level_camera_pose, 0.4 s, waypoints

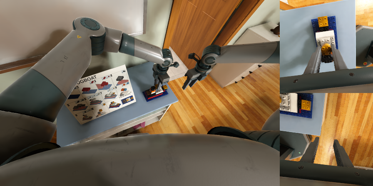R 324 572 373, 0 100 0, 93 0 37, 45. L 126 612 402, 0 100 0, 38 0 -93, 30. Base. Head -5 61. Camera 720, 0 87 49, 100 0 0
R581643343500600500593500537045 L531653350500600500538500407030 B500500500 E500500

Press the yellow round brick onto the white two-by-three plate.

R581643344 L531653351500600500538500407045
